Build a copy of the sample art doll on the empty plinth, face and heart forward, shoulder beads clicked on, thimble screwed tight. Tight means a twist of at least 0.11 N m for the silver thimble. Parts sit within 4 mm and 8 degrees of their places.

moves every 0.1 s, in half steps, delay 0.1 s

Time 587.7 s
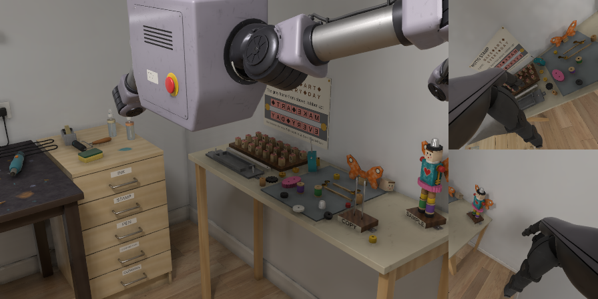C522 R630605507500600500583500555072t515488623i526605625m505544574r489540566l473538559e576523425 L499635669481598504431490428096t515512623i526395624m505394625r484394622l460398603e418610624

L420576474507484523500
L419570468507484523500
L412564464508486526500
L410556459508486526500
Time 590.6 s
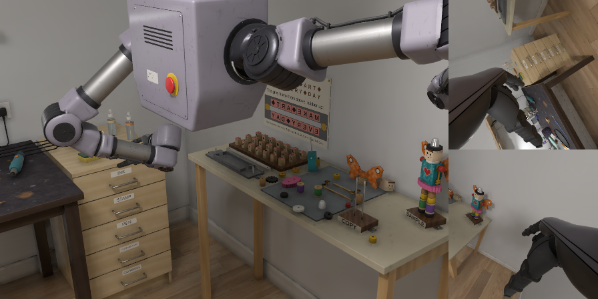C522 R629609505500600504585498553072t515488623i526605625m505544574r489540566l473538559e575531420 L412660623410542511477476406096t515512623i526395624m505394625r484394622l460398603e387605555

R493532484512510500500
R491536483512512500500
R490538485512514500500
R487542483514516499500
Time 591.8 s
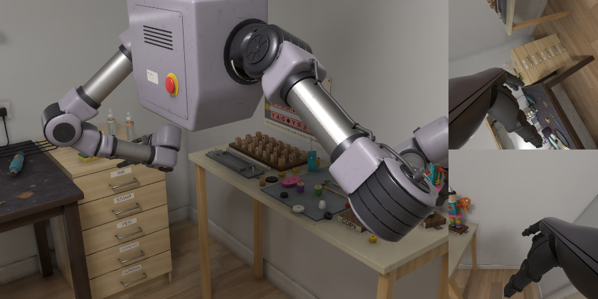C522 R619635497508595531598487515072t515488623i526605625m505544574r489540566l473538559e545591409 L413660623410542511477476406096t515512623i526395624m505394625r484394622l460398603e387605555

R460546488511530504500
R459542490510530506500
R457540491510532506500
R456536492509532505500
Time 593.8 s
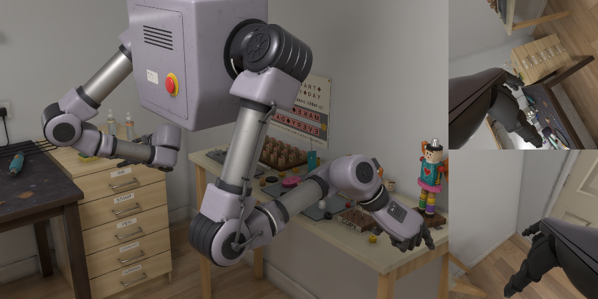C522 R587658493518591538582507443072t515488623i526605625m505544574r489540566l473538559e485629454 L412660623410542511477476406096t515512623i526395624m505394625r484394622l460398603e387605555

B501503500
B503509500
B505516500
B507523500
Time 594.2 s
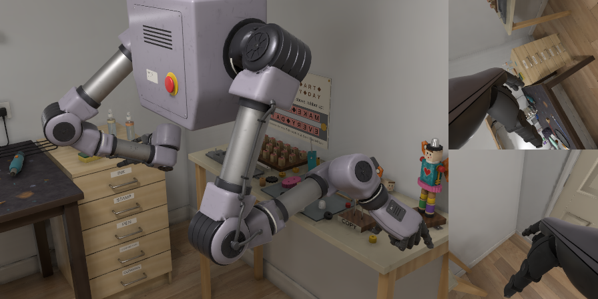C522 R587658495518591538582507443072t515488623i526605625m505544574r489540566l473538559e485629456 L412660625410542511477476406096t515512623i526395624m505394625r484394622l460398603e386605556

B509529500
B511535499
B513541499
B515547499
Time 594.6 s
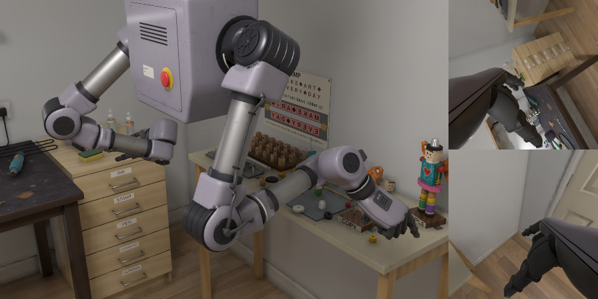C522 R583658507518591538582507443072t515488623i526605625m505544574r489540566l473538559e481629467 L408660638410542511477476406096t515512623i526395624m505394625r484394622l460398603e383605568

B517552500
B518557500
B518560500
B519563499
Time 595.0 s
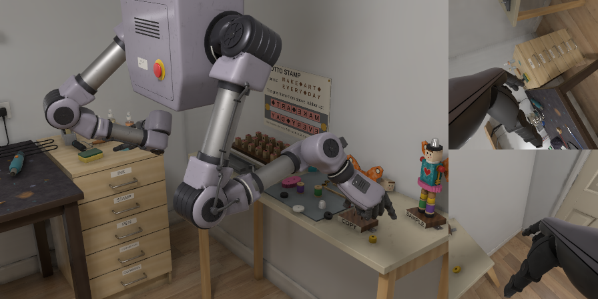C522 R577658530518591538581507443072t515488623i526605625m505544574r489540566l473538559e475629489 L402660661410542511477476406096t515512623i526395624m505394625r484394622l460398603e377605590

B521566499
B522568499
R501500498 B523571499
B523572499
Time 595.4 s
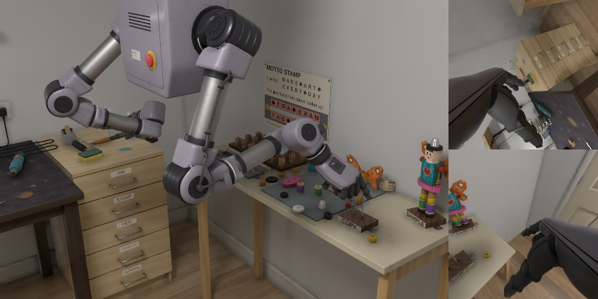C522 R567658562519591538581507442072t515488623i526605625m505544574r489540566l473538559e465629523 L393660693410542511477476406096t515512623i526395624m505394625r484394622l460398603e367605625

B523573499
B523574500
B522572500
B522571499
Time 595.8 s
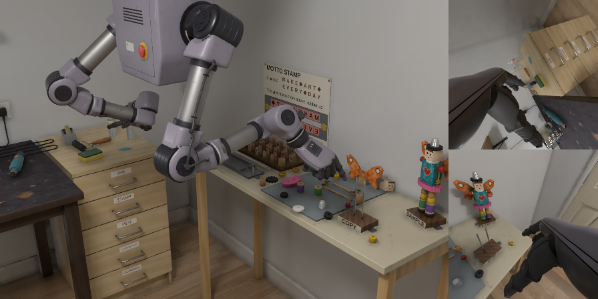C522 R560658588519591537581507442072t515488623i526605625m505544574r489540566l473538559e458628546 L385660720410542511477476406096t515512623i526395624m505394625r484394622l460398603e360605648

B521567499
B521565499
B520563499
B518558499
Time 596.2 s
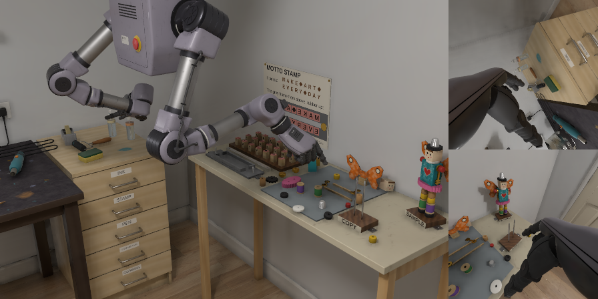C522 R551658617519591538581507442072t515488623i526605625m505544574r489540566l473538559e450629575 L378660749410542512476476406096t515512623i526395624m505394625r484394622l460398603e352605677

B517555500
B516551500
B514544500
B512539499
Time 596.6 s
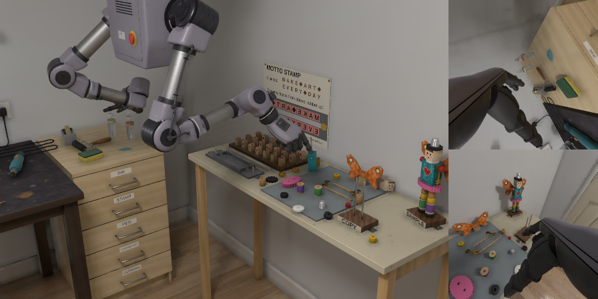C522 R544658641519591537581507442072t515488623i526605625m505544574r489540566l473538559e442629603 L371660773410542512476476406096t515512623i526395624m505394625r484394622l460398603e344605705

B510532499
B508526500
B506520500
B504513500
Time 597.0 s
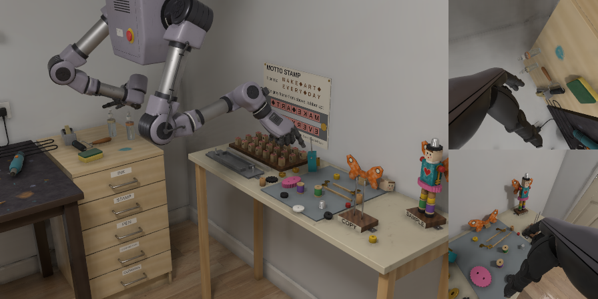C522 R541658652519591538581507442072t515488623i526605625m505544574r489540566l473538559e439629613 L368660784410542512476476406096t515512623i526395624m505394625r484394622l460398603e342605715

B502507500
hold
hold
hold
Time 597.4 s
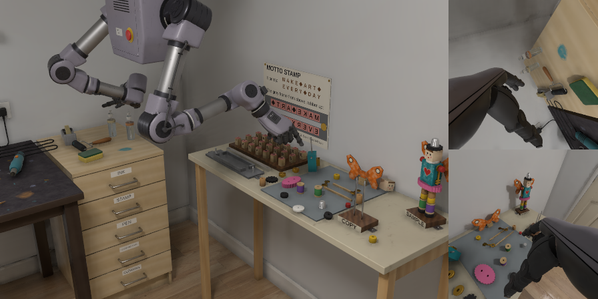C522 R541658654519591537581507442072t515488623i526605625m505544574r489540566l473538559e438629617 L367660786410542512476476406096t515512623i526395624m505394625r484394622l460398603e341605718

hold
R500518500t500501500i500499500
R500542500t500504501i500496501
R502568501t500507501i499493501
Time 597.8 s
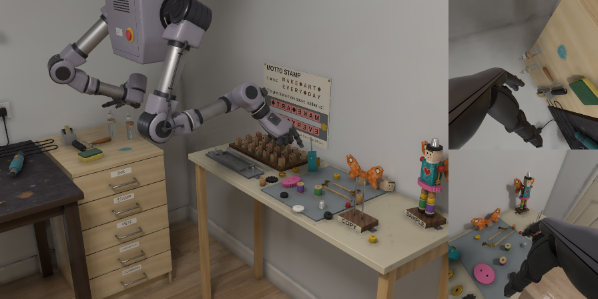C522 R541661654519591537581507442070t515489623i526604625m505544574r489540566l473538559e438628616 L367660786410542512476476406096t515512623i526395624m505394625r484394622l460398603e341605718

R502588501t500509501i499491501
R502600501t500510500i499490500
R502602501t500510500i499490500
R502600501t500511500i499490500
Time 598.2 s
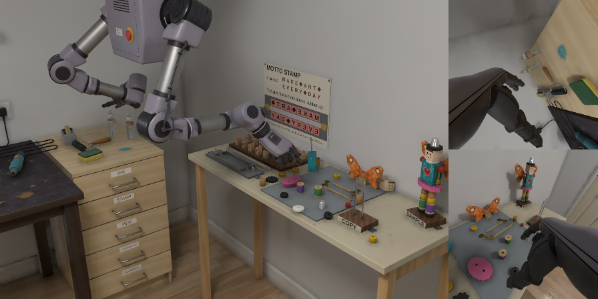C522 R541679654519591537581507442053t515500624i525592626m505544574r489540566l473538559e437628617 L367660786410542512476476406096t515512623i526395624m505394625r484394622l460398603e341605718

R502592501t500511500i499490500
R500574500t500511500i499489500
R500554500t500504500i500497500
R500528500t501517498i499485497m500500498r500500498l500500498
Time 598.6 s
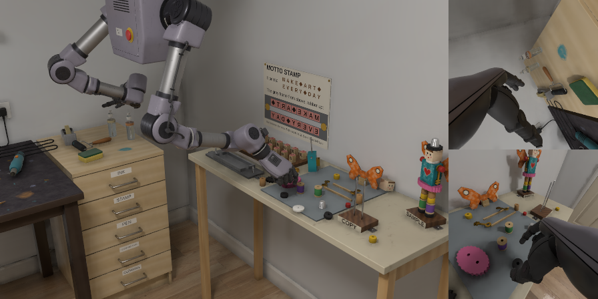C522 R541698654519591538581507442033t515513624i523579626m505544574r489540566l473538559e440630619 L367660786410542512476476406096t515512623i526395624m505394625r484394622l460398603e341605718

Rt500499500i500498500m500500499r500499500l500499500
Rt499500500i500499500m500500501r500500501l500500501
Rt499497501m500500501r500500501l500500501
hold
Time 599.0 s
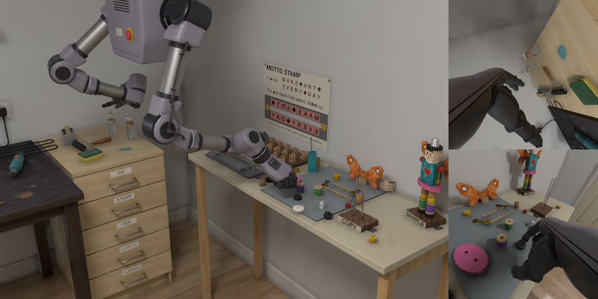C522 R541699654519591538581507442028t515516624i523575625m505544574r489540566l473538559e441630619 L367660786410542512476476406096t515512623i526395624m505394625r484394622l460398603e341605718

R504500498
R523498488501498498500
R544500477
R554514471
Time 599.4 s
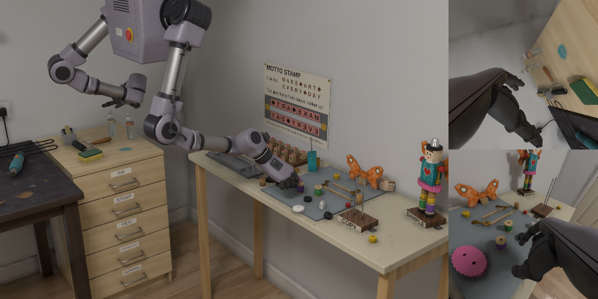C522 R544699653519590538581507442027t515518625i523575625m505544574r489540566l473538559e442630618 L367660787410542512476476406096t515512623i526395624m505394625r484394622l460398603e341605718

R549532476
R530540485
R510538494
R498530499
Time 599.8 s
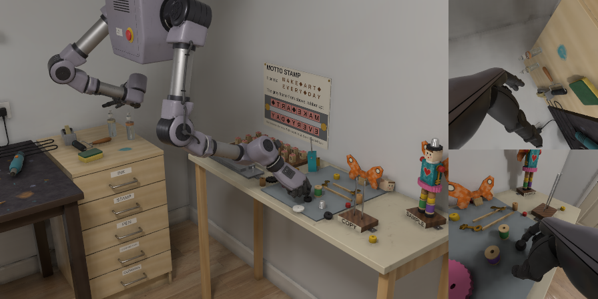C522 R553705649519590538582507443027t515518625i523575625m505544574r489540566l473538559e452632614 L367660786410542512476476406096t515512623i526395624m505394625r484394622l460398603e341605718

R496524500501500503500
R493524500i500501501
Ri500502502
Ri500504502
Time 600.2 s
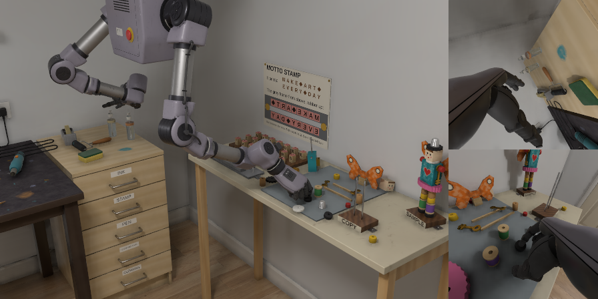C522 R554706648521590538582505443025t515518625i523572624m505544574r489540566l473538559e453632615 L368661786410542512476476406096t515512623i526395624m505394625r484394622l460398603e341605718

hold
R489520503i500506502
R495512501
R500502500i500507502
R503502499
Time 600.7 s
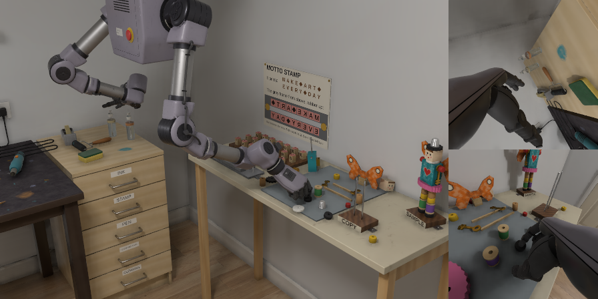C522 R554706648521590538582506443025t515518625i523572625m505544574r489540566l473538559e453632615 L367661786410542512476476406096t515512623i526395624m505394625r484394622l460398603e341605718

Ri501507501
hold
hold
R509486496i500507501
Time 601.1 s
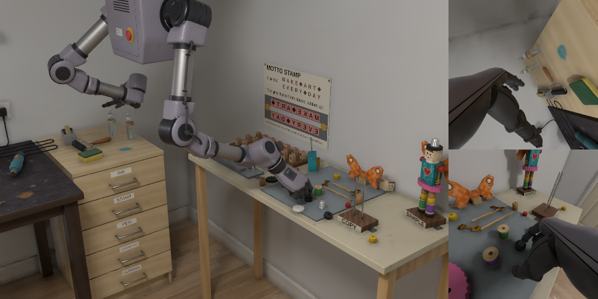C522 R554706648519590538582507443026t515518625i523574626m505544574r489540566l473538559e454632615 L367660786410542512476476406096t515512623i526395624m505394625r484394622l460398603e341605718

R519468491
R531464486499502502500i500500499
R534476485i500496499
R524488491i499496499
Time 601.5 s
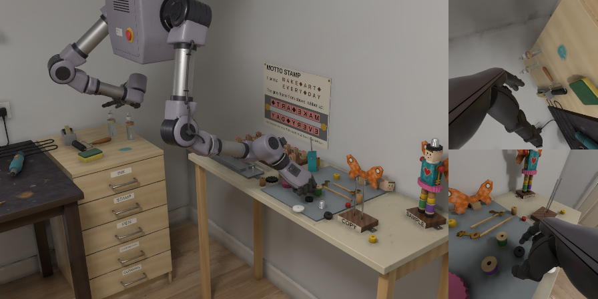C522 R557701646519591538581508442029t515518625i523580627m505544574r489540566l473538559e456632612 L367660786410542512476476406096t515512623i526395624m505394625r484394622l460398603e341605718

Ri500497500
hold
hold
R503526499
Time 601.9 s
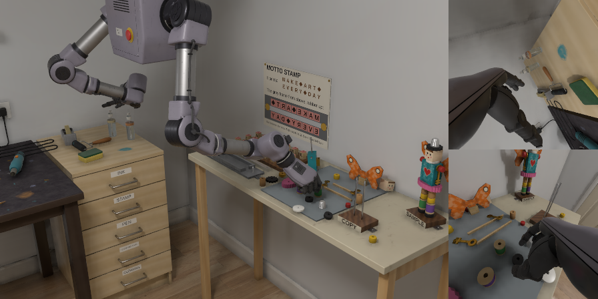C522 R561699645518591538581508442027t515518625i523575626m505544574r489540566l473538559e459631610 L367660787410542512476476406096t515512623i526395624m505394625r484394622l460398603e341605718

R505548499
R504548500
R502534501500498500500
R498520499
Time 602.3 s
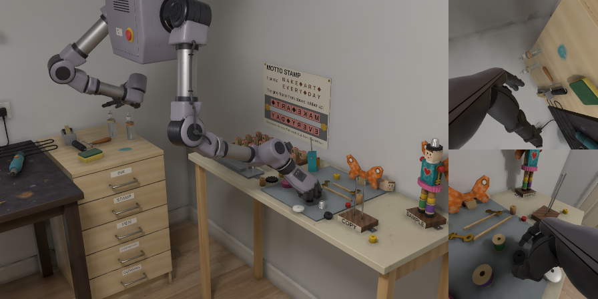C522 R561707645518591538581508442027t515518625i523575626m505544574r489540566l473538559e461633614 L367660787410542512476476406096t515512623i526395624m505394625r484394622l460398603e341605718

hold
Ri500501500
hold
Rt500502500i500498500
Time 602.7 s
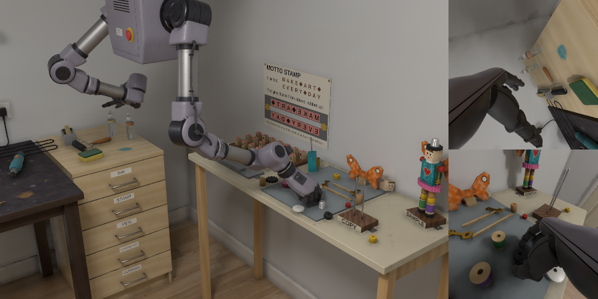C522 R561709645519591538582507443026t515518625i523574626m505544574r489540566l473538559e461633614 L367660786410542512476476406096t515512623i526395624m505394625r484394622l460398603e341605718

Rt500505500i499495500
R497504498t500506500
Rt500505500i499494500
Rt500505500i499494500
Rt500505500i499494500
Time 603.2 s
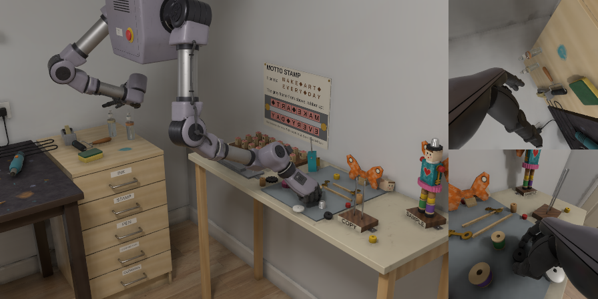C522 R562708645519591538582507443019t515523625i523571626m505544574r489540566l473538559e461633614 L367660786410542512476476406096t515512623i526395624m505394625r484394622l460398603e341605718

Rt500505500i499493500
Rt500505499i499492499
Rt500501500i499496499
Rt501505499i500492498m500500499r500500499
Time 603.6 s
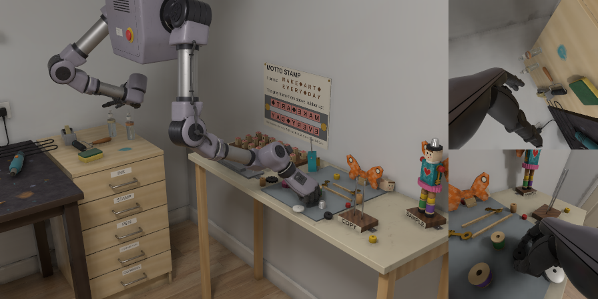C522 R562708645519591538582507443013t515528625i522567627m505544574r489540566l473538559e461633614 L367660786410542512476476406096t515512623i526395624m505394625r484394622l460398603e341605718

R495502501t501510498i499488497m500500497r500500497l500500498
R496482500t502513497i499486496
R499458497499502502500t501513496m500500497r500500497l500500497
R514432485500504500500t502512497i499489497m500500497r500500497
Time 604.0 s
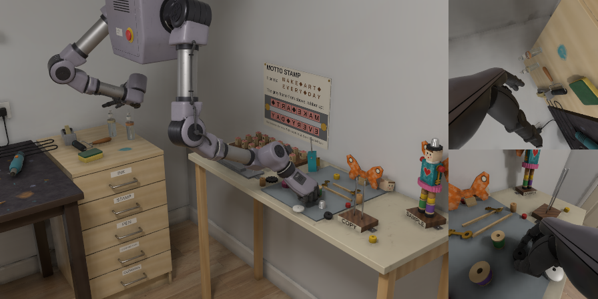C522 R561707645518591538582508443012t514528625i522565626m505544572r489540564l473538558e461633613 L367660787410542512476476406096t515512623i526395624m505394625r484394622l460398603e341605718

R526420471500504500500t502510497i499490497m500500497r500500497l500500498
R540420456500504500500t503511498i499489497m500500497r500500497l500500498
R548428447499504502500t502510497i499490497m500500497r500501497l500500498
R551434442500504500500t502509498i499491498m500500497l500501498
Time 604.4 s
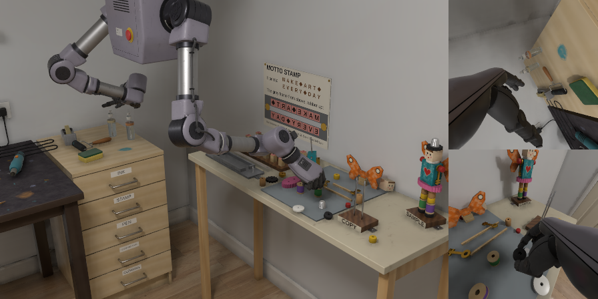C522 R566692639519591537580508440012t514528624i522565626m505544568r489540560l473538555e464628603 L367660787410542512476476406096t515512623i526395624m505394625r484394622l460398603e341605719

R552434440500504500500t502507498i500493498m500500497l500501498
R550434439500506500500m500500499r500501500
R552434440500506500500m500500501l500501500
R555442437500506500500
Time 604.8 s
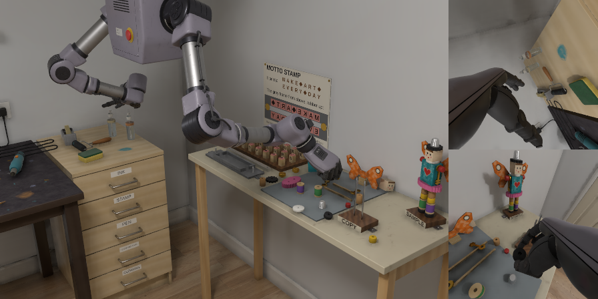C522 R576678627520591537578508438012t515528624i522566626m505544565r488541558l473539553e476617586 L367660786410542512476476406096t515512623i526395624m505394625r484394622l460398603e341605719

R558454432499506502500
R559476431
R560492429498504499500
R549506445
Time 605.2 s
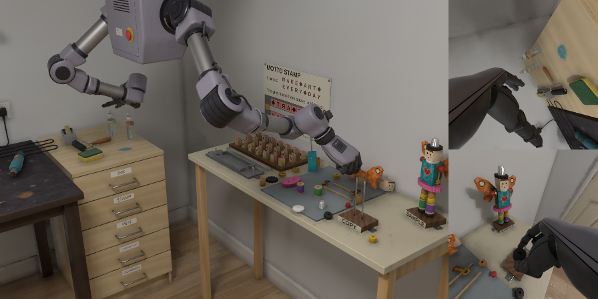C522 R588669613521591536575509435012t515528624i522566626m505544566r488542558l472539553e489601574 L367660786410542512476476406096t515512623i526395624m505394625r484394622l460398603e341605719

R534508462t501509498i499492498r500500501
R518506478t501507499i499493499
hold
Ri499493498
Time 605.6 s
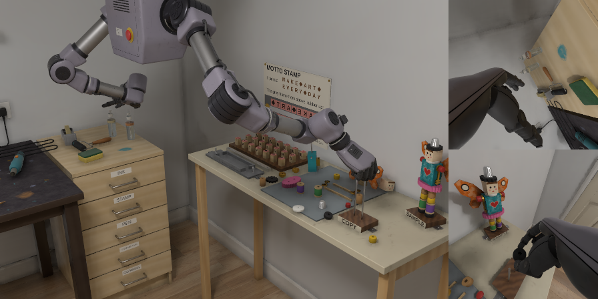C522 R596670604522591536575508434012t514528624i522566626m505544566r488542559l472539553e493599574 L367660786410542512476476406096t515512623i526395624m505394625r484394622l460398603e341605718

hold
hold
R502502501
R505504503501502498500
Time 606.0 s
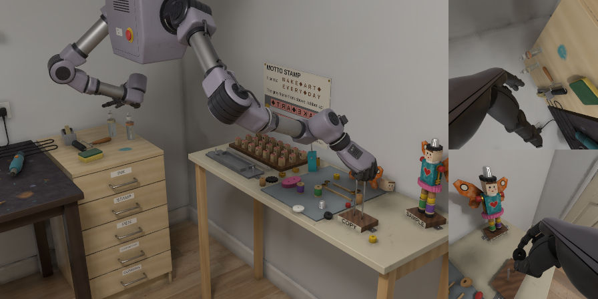C522 R596670604522591535575508434012t514527625i522566626m505544566r488542559l472539553e493599574 L367660786410542512476476406096t515512623i526395624m505394625r484394622l460398603e341605718

R503512502
R501522503
R500538500
R500554500
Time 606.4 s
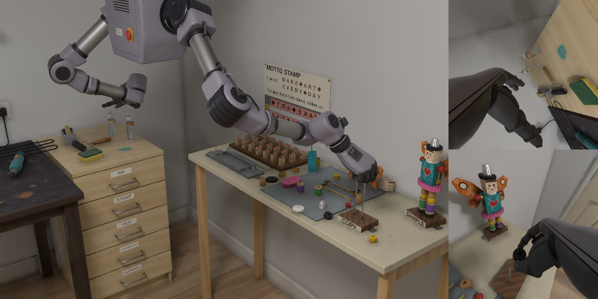C522 R596673604523591536574507433012t514527625i522566626m505544566r488542559l472539553e492605578 L367660786410542512476476406096t515512623i526395624m505394625r484394622l460398603e341605718

R500570500
R499578502t502509498i500492498
R500582500t502510498i499491498r500500499
R498582499500500500500t502511497i499490497m500501498r500500498l500500499
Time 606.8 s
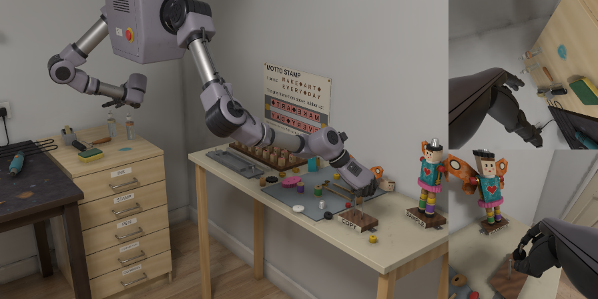C522 R597686604523591536574508433012t514527625i522566626m505544566r488542559l472539553e491614587 L367660786410542512476476406096t515512623i526395624m505394625r484394622l460398603e341605718

R500572500t502512497i499489497r500501498l500501498
R499564502t502513496i499487496m500501498r500501498
R499546502m500500498
R500528500t502513497
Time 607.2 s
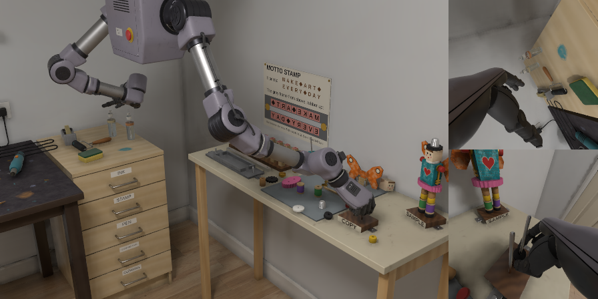C522 R596703605522591536574508434012t514528624i522566626m505545564r488543557l472540551e493623601 L367660787410542512476476406096t515512623i526395624m505394625r484394622l460398603e341605718

R500512500r500500499
R500504500t502509498i499490497
Rt502508498i499492498m500500501
Rt502509498i499491498r500500501
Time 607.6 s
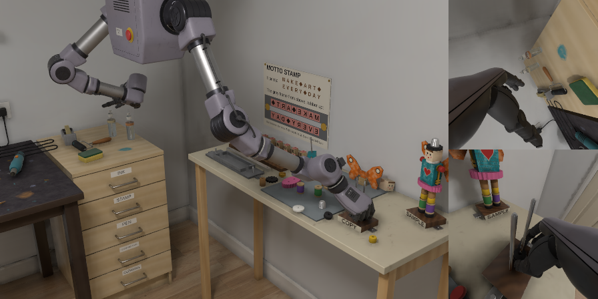C522 R596705604523590536574508434012t514528624i522565626m505545563r488543556l472540551e493624603 L367660786410542512476476406096t515512623i526395624m505394625r484394622l460398603e341605718

Rt502508498i499492498
Rt501503499i500497499m500500499r500499500
Rt500499500i500501500m500500499r500500499
hold
Ri500501500
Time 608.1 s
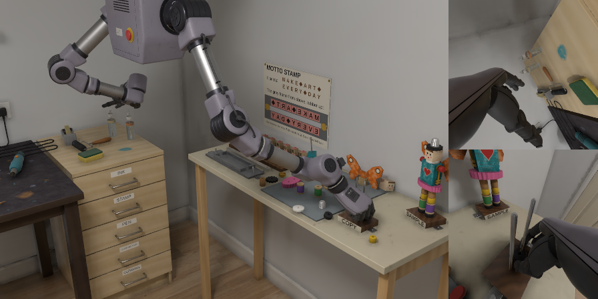C522 R596705604523591536574508433014t514527624i522566626m505545563r488542556l472540551e493624603 L367660786410542512476476406096t515512623i526395624m505394625r484394622l460398603e341605718

Rt500499500i500502500
Rt500497500i500504500
Rt501493500i501507500m500499503r500499503l500499502
R498500499t501489500i501511500m500499507r500499505l501498505
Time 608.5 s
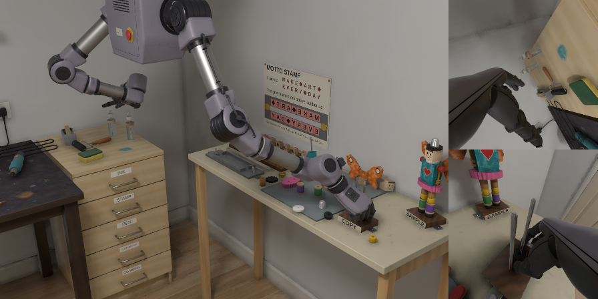C522 R596705604523591536574508433016t514526624i522568626m505545563r488543556l472540551e493624603 L367660786410542512476476406096t515512623i526395624m505394625r484394622l460398603e341605718

R493486496499506502500t501492500i501511500m500498507r500499505l501498506
R488474493498512503500t500497500i501508500m500500506r500499506
R482474499497522505500t500501500i500501500m500500505r500499505l500499503
R477484507497532510500i500497500r500499504
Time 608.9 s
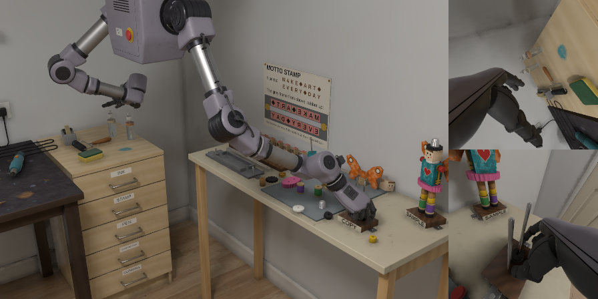C522 R595703604523591534571508430030t515516624i523579626m505543570r489541562l473538557e492623600 L367660786410542512476476406096t515512623i526395624m505394625r484394622l460398603e341605718

R476494516497538512500i500496500
R479496516497538512500l500500501
R482498515497538512500
R482500515498536511500i500499500
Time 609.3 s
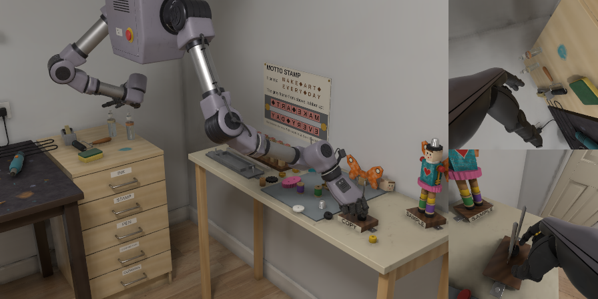C522 R590700605524593526551511414027t515518624i523576626m505543574r489540566l473537559e489625602 L367660787410542512476476406096t515512623i526395624m505394625r484394622l460398603e341605718

R484500516500538512500
R482500515500538512500
R483498513500538512500
R483498513502536513500
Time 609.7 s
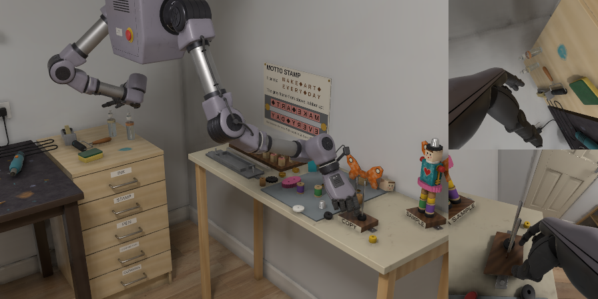C522 R586700608523595519525514404026t515518624i523575626m505543574r489540566l473537560e491627608 L367660786410542512476476406096t515512623i526395624m505394625r484394622l460398603e341605718

R484498511504538514500
R484500511504538514500
R483500513505538512500
R484498511505538512500
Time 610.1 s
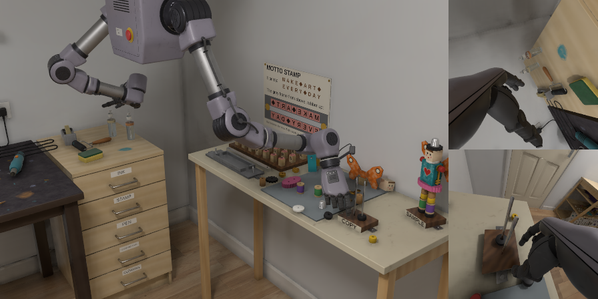C522 R583700610519597516497516401026t515518624i523575626m505543574r489540566l473537560e496628614 L367660786410542512476476406096t515512623i526395624m505394625r484394622l460398603e341605718

R482498510505538512500
R484498511506536510500
R481500512508536510500
R480500511508538510500
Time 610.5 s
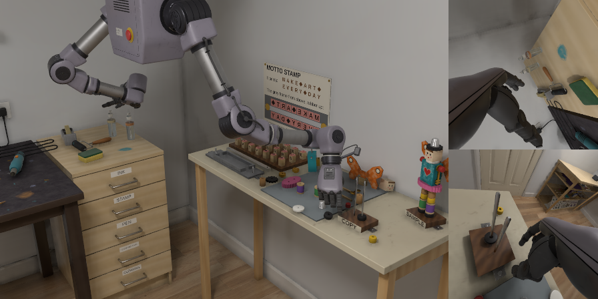C522 R579700613516598514469519407026t515518624i523575626m505543574r489540566l473537560e500628618 L367660787410542512476476406096t515512623i526395624m505394625r484394622l460398603e341605718

R478498513508538510500
R478498513508536510500
R480498511506528506500
R481498509505520503500
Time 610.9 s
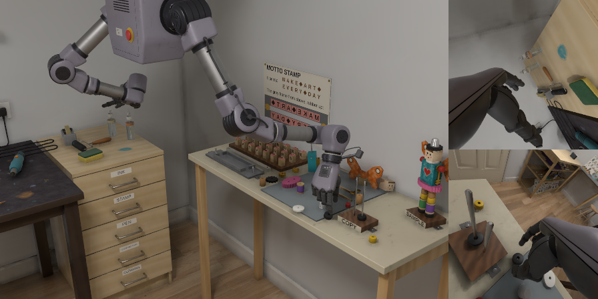C522 R574699616514598516442522422026t515518624i523575626m505543574r489540566l473537560e503626618 L367660787410542512476476406096t515512623i526395624m505394625r484394622l460398603e341605718

R487500506503512502500
R496500502
hold
hold
